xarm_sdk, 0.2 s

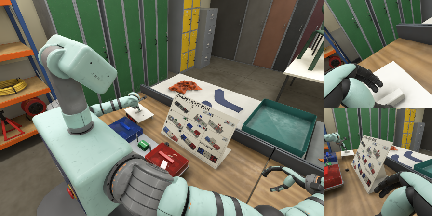R 440 -452 215, -45 54 -71, 76 64 0, 49, tips 12 8 105, 18 70 106, 3 70 105. L 513 431 87, 37 -4 -93, -12 -99 0, 35, tips 13 -16 105, 18 -64 106, 4 -63 105. Base. Camera -92 -409 806, 59 57 -57, 69 -72 -1
right.set_servo_cartesian([440.0, -452.1, 214.5, -179.9, -44.8, 130.0])
right.set_gripper_position(515)
right.move_thumb(12.4, 8.5, 104.6)
right.move_index(17.8, 69.9, 105.5)
right.move_middle(3.1, 69.8, 105.1)
left.set_servo_cartesian([512.6, 430.8, 87.5, 179.9, -21.8, -6.7])
left.set_gripper_position(373)
left.move_thumb(12.9, -15.6, 104.8)
left.move_index(17.8, -63.8, 105.7)
left.move_middle(3.6, -63.4, 105.4)
base.move(0.0, 0.0, 0.0)

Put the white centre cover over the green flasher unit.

right.set_servo_cartesian([439.9, -451.9, 214.6, -179.9, -44.8, 130.0])
right.set_gripper_position(518)
right.move_thumb(12.5, 8.5, 104.7)
right.move_index(17.8, 70.0, 105.5)
right.move_middle(3.2, 69.9, 105.0)
left.set_servo_cartesian([517.8, 430.3, 74.1, 179.9, -21.9, -6.7])
left.set_gripper_position(302)
left.move_thumb(12.9, -21.6, 103.8)
left.move_index(17.8, -58.8, 104.7)
left.move_middle(3.6, -61.4, 104.4)
base.move(0.0, -0.2, 0.0)
